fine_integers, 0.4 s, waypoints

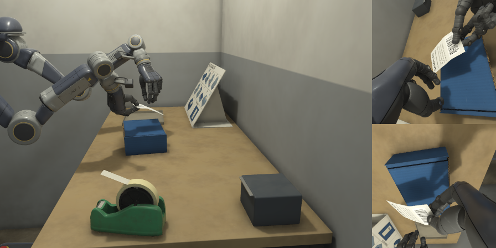R 581 75 164, 51 82 -27, -30 -12 -94, 0, tips 15 40 124, 23 50 125, 6 52 125, -11 42 56, -22 41 51. L 616 196 167, -3 4 -100, -59 80 5, 24, tips 15 -28 124, 23 -66 126, 6 -66 126, -10 -40 66, -21 -39 59. Base. Camera 753 -1098 422, 1 96 -27, 100 -1 -1
58117,7531,16409,-17245,6768,-2510,0,1461,4041,12368,2324,5009,12533,569,5239,12503,-1051,4243,5617,-2181,4140,5127,61635,19578,16690,9788,-29664,-791,2359,1532,-2757,12418,2346,-6648,12567,602,-6583,12550,-967,-4046,6608,-2138,-3906,5933,0,0,0

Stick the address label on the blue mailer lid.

58178,7618,16372,-17249,6773,-2509,0,1605,5336,11897,2195,4246,12171,571,4620,12208,-1073,4270,5578,-2103,4051,5207,61691,19662,16631,9788,-29659,-793,2350,1544,-2724,12425,2323,-6585,12586,600,-6602,12557,-969,-4048,6616,-2120,-3906,5942,-1029,9221,-1405
